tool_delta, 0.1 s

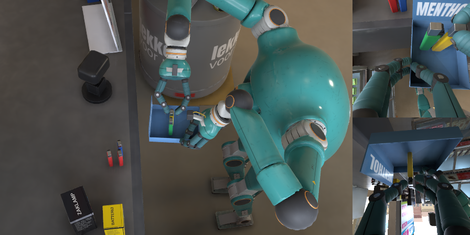R 59 1042 656, -2 68 -74, 100 -3 -6, 14, tips 0 -16 145, 12 15 147, -12 15 147. L 106 1099 588, -50 87 0, 4 3 100, 0, tips 0 7 145, 12 -7 146, -12 -7 146. Camera 1163, 6 86 51, 100 -7 0

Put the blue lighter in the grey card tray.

R467488482499500499518t500491500i500509500m500509500 L500500500500500500500t500477486i500519491m500522488
